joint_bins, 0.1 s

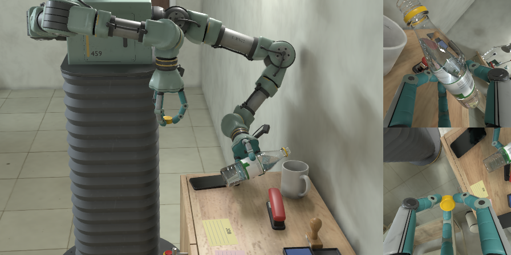R joints 105 -14 -101 78 -101 95 -152, 419 175 261, 0 0 -100, 85 53 0, 26, tips 0 -21 145, 19 11 146, -18 11 146. L joints 23 77 -87 117 -38 -78 -42, 423 435 99, 97 10 -20, 22 -25 94, 43, tips 0 47 147, 9 -18 141, -10 -19 141. Torso joints 434. Camera 1843 121 815, -92 8 -38, 8 100 1

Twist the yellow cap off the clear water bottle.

128 128 128 128 128 128 128 20 128 128 128 128 128 128 128 128 128 127 128 129 127 125 129 136 49 128 126 127 127 129 127 129 129 127 128
